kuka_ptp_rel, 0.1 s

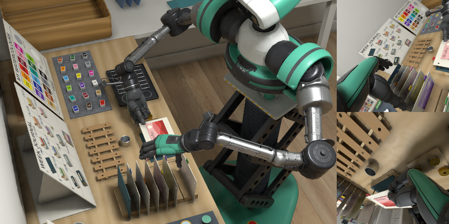R joints 1 56 -8 110 96 -68 113, 417 -190 60, 18 98 -11, -5 -10 -99, 0, tips 15 41 124, 23 52 126, 6 53 125, -10 43 56, -22 41 51. L joints 69 51 -57 106 83 -55 -9, 539 90 206, 12 -19 -98, -56 80 -22, 96, tips 15 12 123, 21 -106 124, 4 -106 125, -13 -107 122, -28 -104 102. Torso joints 243. Base. Camera 1242 1022 1553, -44 -56 -70, -79 61 1

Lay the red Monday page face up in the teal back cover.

R: PTP_REL {A1 0.00, A2 -0.19, A3 -0.18, A4 -0.34, A5 -0.11, A6 0.08, A7 -0.35}
R: GRIP(0.5)
